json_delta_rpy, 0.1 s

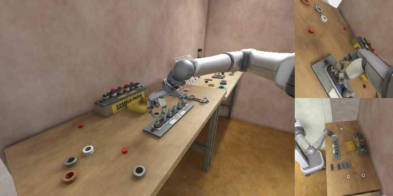R 465 -206 76, 0 0 -100, 100 1 0, 17, tips 12 18 104, 13 59 105, 5 38 53, -8 36 47. Base. Camera 288 235 340, 40 -83 -38, -91 -41 -6

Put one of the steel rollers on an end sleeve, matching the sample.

{"arm": {"position": {"x": 0.2, "y": 0.2, "z": -1.9}, "grip": 0.03}}
